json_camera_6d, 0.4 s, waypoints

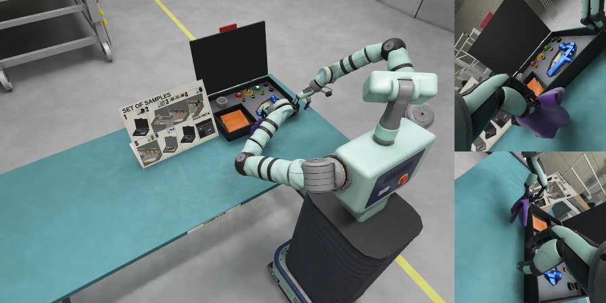R 367 -217 1573, 0 72 69, -100 1 -1, 30, tips 12 18 104, 17 61 105, 4 60 105. L 189 -150 1511, -5 58 82, 45 74 -49, 0, tips 14 -34 103, 18 -46 104, 4 -47 104. Base. Camera 1180, 0 -66 -75
{"right": {"position": [0.367, -0.217, 1.573], "rotation": [0.011, 0.695, -0.719, -1.000, 0.006, -0.009], "gripper": 0.030, "thumb": [0.012, 0.018, 0.104], "index": [0.017, 0.061, 0.105], "middle": [0.004, 0.060, 0.105]}, "left": {"position": [0.189, -0.150, 1.511], "rotation": [0.890, -0.345, 0.298, 0.453, 0.742, -0.494], "gripper": 0.000, "thumb": [0.014, -0.034, 0.103], "index": [0.018, -0.046, 0.104], "middle": [0.004, -0.047, 0.104]}, "base": [0.000, 0.000, 0.000]}

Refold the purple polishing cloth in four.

{"right": {"position": [0.367, -0.217, 1.573], "rotation": [0.011, 0.695, -0.719, -1.000, 0.006, -0.010], "gripper": 0.030, "thumb": [0.012, 0.018, 0.104], "index": [0.017, 0.061, 0.105], "middle": [0.004, 0.060, 0.105]}, "left": {"position": [0.248, -0.025, 1.502], "rotation": [0.890, -0.343, 0.300, 0.456, 0.675, -0.580], "gripper": 0.000, "thumb": [0.015, -0.048, 0.097], "index": [0.017, -0.037, 0.100], "middle": [0.004, -0.043, 0.102]}, "base": [0.000, 0.000, 0.000]}
